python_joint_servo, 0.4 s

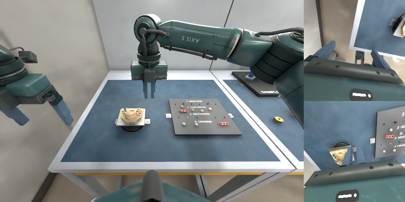R joints 104 11 -88 81 -76 96 -111, 458 10 96, -1 1 -100, 5 -100 -1, 13. L joints -8 125 26 128 -53 81 -134, 311 277 124, 0 0 -100, 0 -100 0, 110. Torso joints 275. Base. Head 0 40. Camera 114 0 352, 77 0 -64, 0 -100 0
right.servo_j([1.820, 0.189, -1.541, 1.422, -1.325, 1.680, -1.943])
right.gripper.move(0.013)
left.servo_j([-0.132, 2.175, 0.453, 2.242, -0.930, 1.406, -2.343])
left.gripper.move(0.110)
torso.move(0.275)
base.move(0.000, 0.000, 0.000)
head.move(0.001, 0.697)

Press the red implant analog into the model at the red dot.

right.servo_j([1.783, 0.425, -1.566, 1.508, -1.372, 1.674, -1.988])
left.servo_j([-0.132, 2.176, 0.453, 2.242, -0.929, 1.406, -2.342])
